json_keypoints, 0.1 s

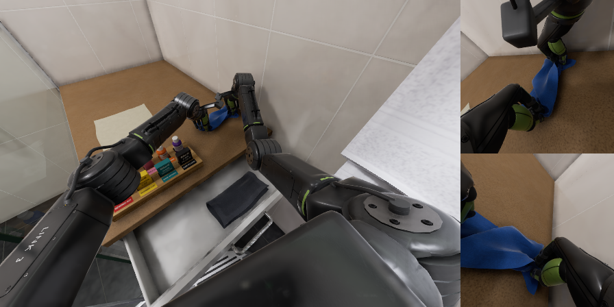R 695 -323 836, 1 -14 -99, 100 9 0, 0, tips 14 37 125, 21 52 126, 1 51 126, -13 47 122, -27 49 109. L 630 -166 836, -3 -12 -99, -94 35 -2, 0, tips 14 -41 124, 23 -52 126, 4 -55 124, -13 -48 121, -28 -49 109. Base. Head -25 50. Camera 93 -34 1303, 58 -27 -77, -42 -91 0
{"right": {"points": [694.0, -306.5, 955.3, 685.3, -324.1, 836.5, 705.2, -322.3, 836.5], "thumb": [13.7, 37.1, 125.0], "index": [21.3, 51.9, 126.0], "middle": [1.3, 50.9, 126.1], "ring": [-13.2, 47.2, 122.0], "little": [-27.2, 49.1, 109.1]}, "left": {"points": [633.5, -151.3, 955.5, 621.0, -162.7, 836.3, 639.7, -169.8, 836.6], "thumb": [14.2, -41.1, 124.5], "index": [22.6, -52.1, 126.2], "middle": [3.7, -54.7, 124.4], "ring": [-13.0, -47.9, 121.3], "little": [-27.7, -48.9, 109.5]}, "base": [0.0, 0.0, 0.000], "head": [-0.437, 0.872]}

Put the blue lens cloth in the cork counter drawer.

{"right": {"points": [694.4, -307.1, 965.9, 685.4, -324.5, 847.1, 705.3, -322.7, 847.0], "thumb": [19.4, 73.7, 106.2], "index": [18.9, 31.2, 116.1], "middle": [4.6, 38.8, 120.0], "ring": [-13.0, 46.5, 121.7], "little": [-27.2, 49.0, 109.1]}, "left": {"points": [634.8, -150.8, 965.9, 622.2, -162.1, 846.7, 640.9, -169.1, 847.0], "thumb": [19.9, -75.6, 105.8], "index": [18.9, -28.9, 114.9], "middle": [4.7, -47.4, 120.7], "ring": [-12.9, -47.4, 121.2], "little": [-27.6, -48.9, 109.4]}, "head": [-0.440, 0.872]}
